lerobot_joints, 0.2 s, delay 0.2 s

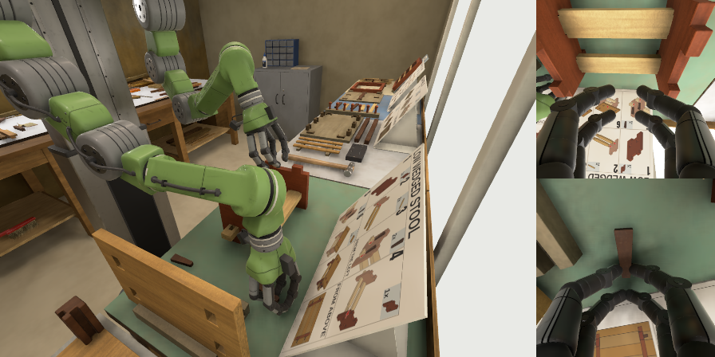R joints -6 30 7 54 147 98 82, 640 -153 20, 16 -4 -99, 27 96 1, 7, tips 18 -11 146, 18 12 146, -18 5 145, -18 -5 145. L joints -17 -18 53 91 131 126 60, 512 88 195, 41 -5 -91, 2 100 -4, 25, tips 18 20 147, 18 -21 146, -18 -21 146, -18 21 146. Torso joints 771. Base. Camera 774 -409 485, -43 74 -52, 88 48 -4
{"right_j1.pos": -6.0, "right_j2.pos": 30.0, "right_j3.pos": 6.9, "right_j4.pos": 54.2, "right_j5.pos": 146.6, "right_j6.pos": 98.3, "right_j7.pos": 82.1, "right_grip.pos": 5, "right_thumb_x.pos": 17.9, "right_thumb_y.pos": -10.7, "right_thumb_z.pos": 146.1, "right_index_x.pos": 18.4, "right_index_y.pos": 12.2, "right_index_z.pos": 146.2, "right_middle_x.pos": -18.4, "right_middle_y.pos": 5.2, "right_middle_z.pos": 145.2, "right_ring_x.pos": -18.4, "right_ring_y.pos": -5.0, "right_ring_z.pos": 145.2, "left_j1.pos": -16.7, "left_j2.pos": -18.5, "left_j3.pos": 52.6, "left_j4.pos": 91.1, "left_j5.pos": 131.1, "left_j6.pos": 126.4, "left_j7.pos": 59.7, "left_grip.pos": 20, "left_thumb_x.pos": 18.4, "left_thumb_y.pos": 20.5, "left_thumb_z.pos": 146.6, "left_index_x.pos": 18.4, "left_index_y.pos": -20.9, "left_index_z.pos": 146.4, "left_middle_x.pos": -18.4, "left_middle_y.pos": -20.5, "left_middle_z.pos": 146.5, "left_ring_x.pos": -18.4, "left_ring_y.pos": 20.7, "left_ring_z.pos": 146.4, "t1.pos": 771.4, "forward.pos": 0.0, "left.pos": 0.0, "turn_left.pos": 0.0}

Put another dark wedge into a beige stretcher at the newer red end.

{"right_j1.pos": -6.0, "right_j2.pos": 27.3, "right_j3.pos": 13.5, "right_j4.pos": 56.8, "right_j5.pos": 137.2, "right_j6.pos": 118.6, "right_j7.pos": 75.6, "right_grip.pos": 0, "right_thumb_x.pos": 18.0, "right_thumb_y.pos": 5.5, "right_thumb_z.pos": 138.4, "right_index_x.pos": 18.4, "right_index_y.pos": -12.8, "right_index_z.pos": 133.7, "right_middle_x.pos": -18.4, "right_middle_y.pos": -15.5, "right_middle_z.pos": 132.9, "right_ring_x.pos": -18.4, "right_ring_y.pos": 15.7, "right_ring_z.pos": 132.8, "left_j1.pos": -23.8, "left_j2.pos": -21.6, "left_j3.pos": 52.2, "left_j4.pos": 94.7, "left_j5.pos": 128.7, "left_j6.pos": 121.6, "left_j7.pos": 56.8, "left_grip.pos": 21, "left_thumb_x.pos": 18.4, "left_thumb_y.pos": 20.7, "left_thumb_z.pos": 146.7, "left_index_x.pos": 18.4, "left_index_y.pos": -21.1, "left_index_z.pos": 146.1, "left_middle_x.pos": -18.4, "left_middle_y.pos": -20.4, "left_middle_z.pos": 146.4, "left_ring_x.pos": -18.4, "left_ring_y.pos": 20.9, "left_ring_z.pos": 146.8, "t1.pos": 771.5, "forward.pos": 0.0, "left.pos": 0.1, "turn_left.pos": 0.0}
